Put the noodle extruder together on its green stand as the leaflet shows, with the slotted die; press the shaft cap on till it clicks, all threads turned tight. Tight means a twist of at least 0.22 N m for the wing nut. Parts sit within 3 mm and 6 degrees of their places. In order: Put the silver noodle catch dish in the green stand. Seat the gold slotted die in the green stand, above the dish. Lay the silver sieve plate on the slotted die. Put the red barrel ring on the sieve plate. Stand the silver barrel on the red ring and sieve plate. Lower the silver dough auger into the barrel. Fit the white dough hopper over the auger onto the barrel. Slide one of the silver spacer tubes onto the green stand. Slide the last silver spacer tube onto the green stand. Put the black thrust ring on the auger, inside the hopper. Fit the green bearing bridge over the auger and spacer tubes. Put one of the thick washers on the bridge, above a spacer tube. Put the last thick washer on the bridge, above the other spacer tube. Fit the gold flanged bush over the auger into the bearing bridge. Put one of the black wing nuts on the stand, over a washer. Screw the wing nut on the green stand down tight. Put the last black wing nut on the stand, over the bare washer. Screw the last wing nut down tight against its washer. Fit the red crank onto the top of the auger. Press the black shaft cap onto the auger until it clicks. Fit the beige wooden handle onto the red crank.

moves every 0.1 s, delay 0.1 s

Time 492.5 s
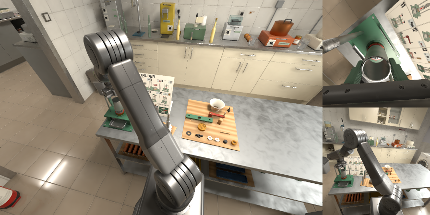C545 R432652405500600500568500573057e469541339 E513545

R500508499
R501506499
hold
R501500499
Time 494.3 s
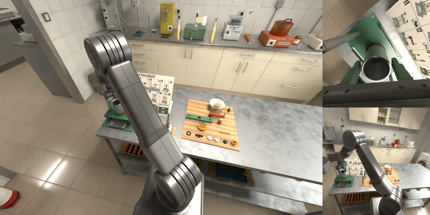C545 R432656405500600500568500573068e468542339 E513545

R502464498
R505455497
R511452495500499500500
R518453493500498500460
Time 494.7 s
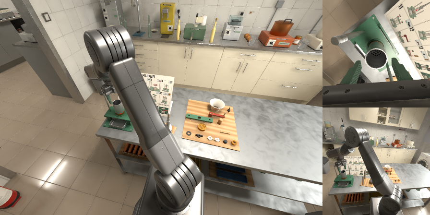C545 R433640405499600500568500573068e474534333 E513545

R527457489500497500460
R537462485500497500460
R548469482500496499500
R556476480499495499466
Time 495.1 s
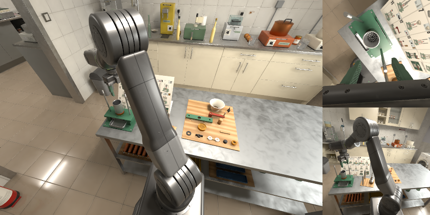C545 R446622400499600501565500576049e487524323 E513545

R559484478499494500500
R561489478500494500500
R562495477500494499500
R562501477500494499500
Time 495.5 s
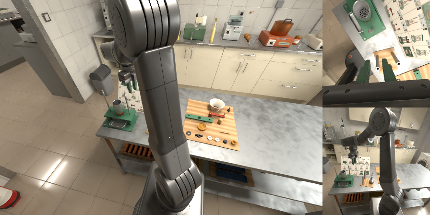C545 R471616391499600500558500582026e501516311 E513545

R562507478500494499500
R562511478500494499500
R559515479500495499500
R554519480500495499500
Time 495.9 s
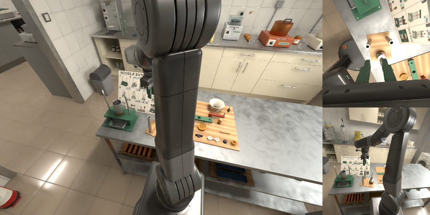C545 R498619381499600500550500586026e511513302 E513545

R542527484500496499500
R529534489500497499500
R516534495
R507527498
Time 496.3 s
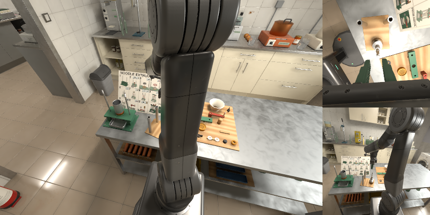C545 R514632375500600500546500589026e512514306 E513545

R502515499
R500504499500500500500
hold
hold
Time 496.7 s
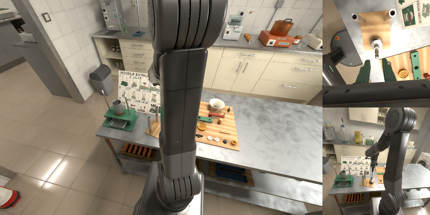C545 R515637375500600500546500589026e512514308 E513545

hold
hold
R500500500
hold
R500500500
R500500500
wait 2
R500508500
R500517500
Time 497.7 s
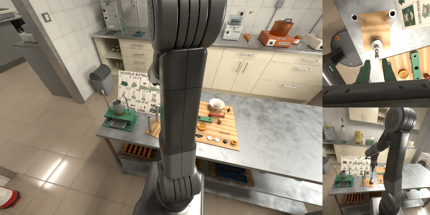C545 R514638376500600500546500589026e511515310 E513545

R500524500500501500500
R500527500
R500525500500501500500
R501520500
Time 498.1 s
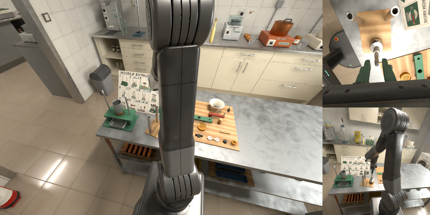C545 R514649376500600500547500589026e510518319 E513545

R501511499
hold
R500499499
R500499500500500500474
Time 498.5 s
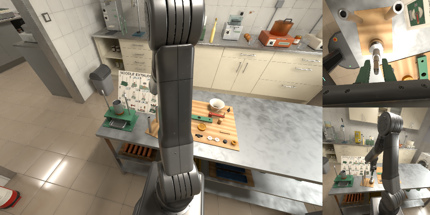C545 R515653376500600500547500588026e509519322 E513545

hold
hold
hold
hold
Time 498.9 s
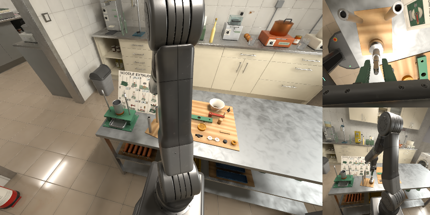C545 R515653376500600500547500588020e509519322 E513545

hold
hold
hold
R500488499
R500475499
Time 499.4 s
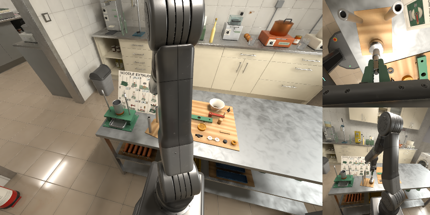C545 R515652376500600499547500588009e509518321 E513545

R499462499
R497453500501498500500
R487450504501492500500
R477452508500485500500
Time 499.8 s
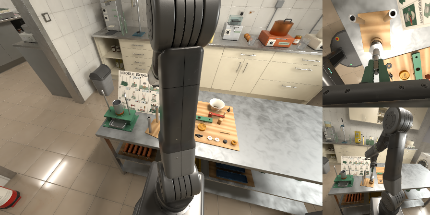C545 R513635376500600500544500590009e512514306 E513545

R467452512500479500500
R461450514500476501500
R459449514500474501500
R459449514500474500500
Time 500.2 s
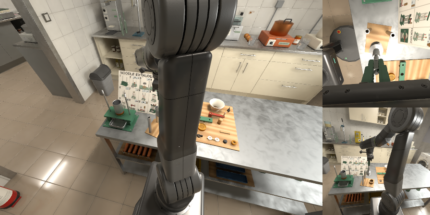C545 R498613382500600500514500599009e511513300 E513545

R459450515501474500500
R457452516501473501500
R453457517500470501500
R449463518500467501500
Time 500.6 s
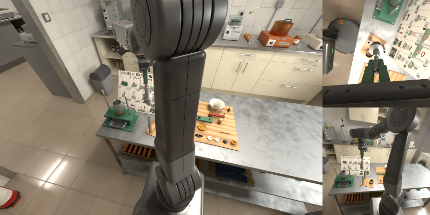C545 R480592388500600500473500596009e506514304 E513545

R444472519500465501500
R442480520500463500500
R440489521501462500500
R441497521501463501500
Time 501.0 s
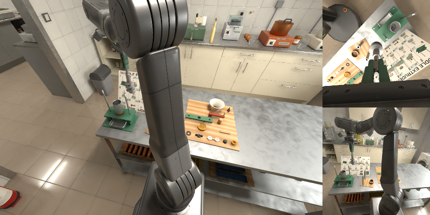C545 R455581397501600500427501568009e493519316 E513545

R449510517500468501500
R460523514500474501500
R474535509500482501500
R485542505500489501500
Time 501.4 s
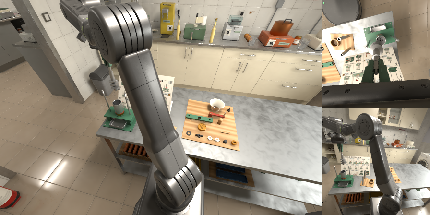C545 R434588405500600500404500529009e481527325 E513545

R494538501
R500528499501499500500
R502514499
R502503498500500500500
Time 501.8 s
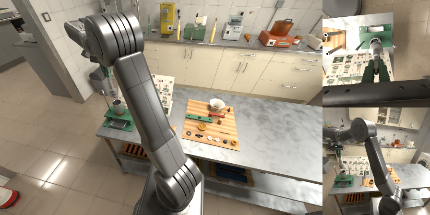C545 R431603406500600500403500522009e479529327 E513545

hold
hold
R501499499
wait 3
R502498498
hold
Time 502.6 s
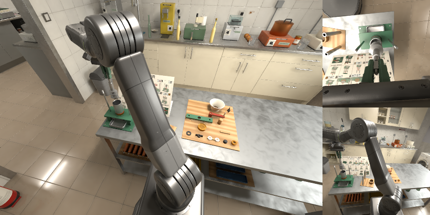C545 R431603406500600500403500523009e479529327 E513545

hold
hold
R501508499
R501518498
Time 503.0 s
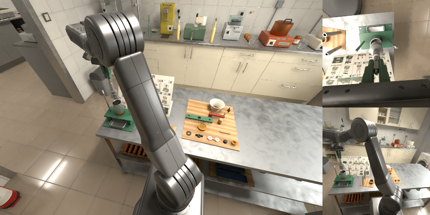C545 R431605405500600500403500523009e479529327 E513545

R501520498
R501515498
R501512498
R501509498
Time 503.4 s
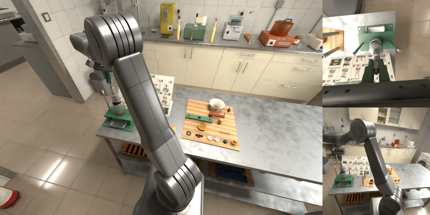C545 R432613405500600500403500523009e478530328 E513545

R501504499
hold
hold
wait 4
R501498498
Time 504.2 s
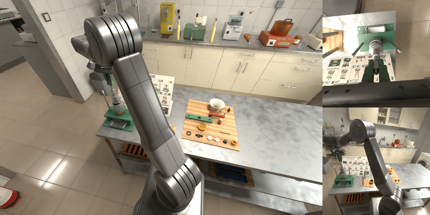C545 R432614405500600500403500523009e478530328 E513545

hold
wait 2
R500507499
R500517499
R501525499
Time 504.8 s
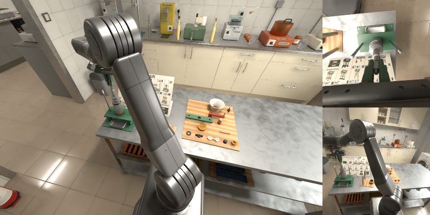C545 R431618405500600500403500523009e477531329 E513545

R501528499
R501524499
R501517499
R502511498
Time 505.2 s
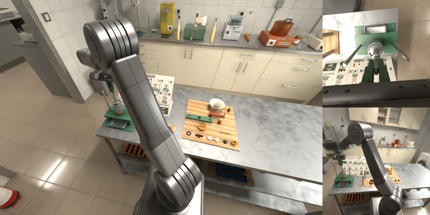C545 R431628405500600500403500523009e475533331 E513545

R502508498
R502504499
hold
R501500499
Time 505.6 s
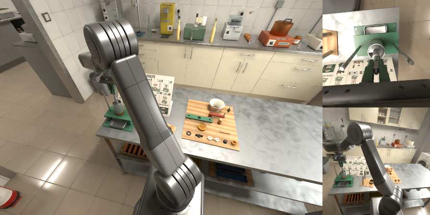C545 R432631405500600500403500523009e474533332 E513545

hold
R501500498500500500510
hold
hold
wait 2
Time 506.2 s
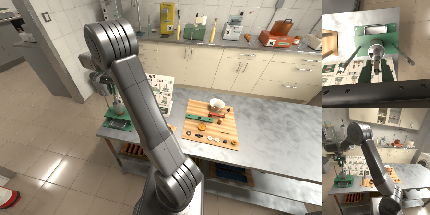C545 R432631405500600500403500523019e474533332 E513545

hold
R501489499
R501476500
R502463499
R505456499501501500500
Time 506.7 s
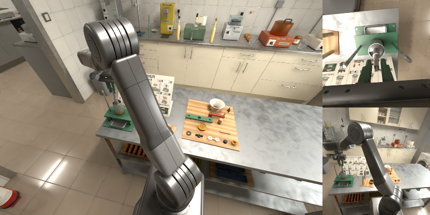C545 R432624405500600500403500523019e476531330 E513545

R514462500501502501500
R525474500500504502500
R538490501500506502500
R549503502501508503500
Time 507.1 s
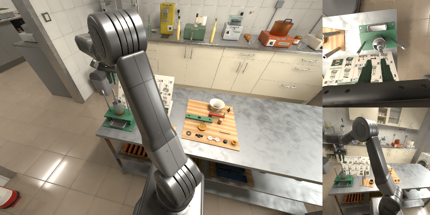C545 R439611406498600501404498527019e484526326 E513545

R557511503502509504500
R561515503502510504500
R562517503501511504500
R562517503502511503500
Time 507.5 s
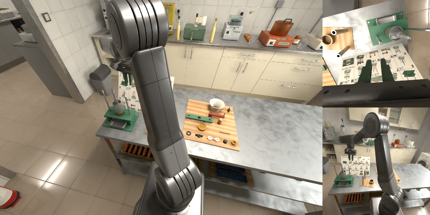C545 R464616407492600504409491540019e496521323 E513545

R562516503502510503500
R562516503502510503500
R563516503503511504500
R562516503503511503500
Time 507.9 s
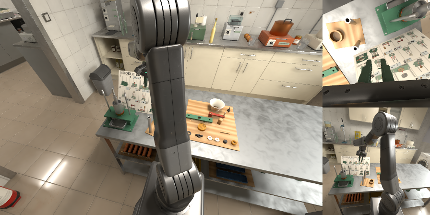C545 R491624409487599508417485554019e507520324 E513545

R562516503503510503500
R562517504503510503500
R563516504503511503500
R563516504503511502500
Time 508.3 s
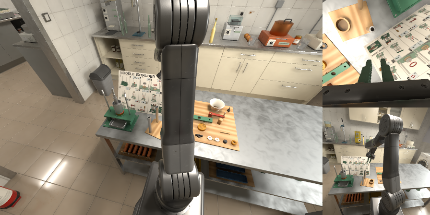C545 R518631411483598515428478566019e516521327 E513545

R562516503503510502500
R562517503504510503500
R562516504504510502500
R562516504504511502500
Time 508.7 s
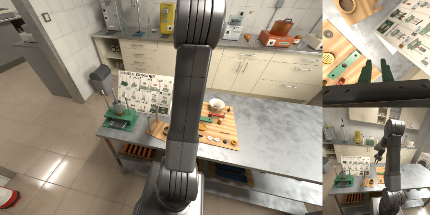C545 R545639413482596522440471575019e528525334 E513545

R562516504504511502500
R563516504504510502500
R562516504504510502500
R562516504504511501500
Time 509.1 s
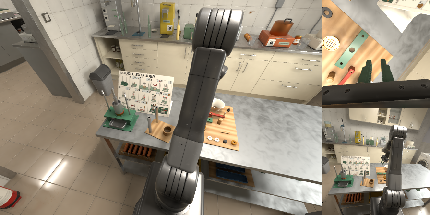C545 R573646415482594530454465581019e543532340 E513545

R562516503504511501500
R561516503504510501500
R557516504504509501500
R551518504504509501500
